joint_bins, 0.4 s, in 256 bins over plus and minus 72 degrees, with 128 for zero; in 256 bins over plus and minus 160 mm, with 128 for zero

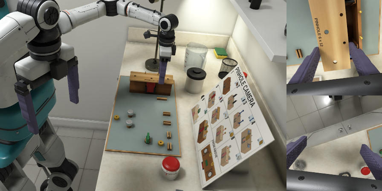R joints 131 48 -87 113 -49 108 -90, 312 -195 332, 0 0 -100, 29 96 0, 128. L joints 104 58 -103 84 98 -90 36, 506 385 122, 0 0 -100, -19 98 0, 68. Torso joints 362. Base. Camera 612 -649 789, -14 79 -60, 97 23 8

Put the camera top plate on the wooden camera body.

128 128 128 128 128 128 128 255 128 131 128 127 127 128 125 116 128 128 128 128
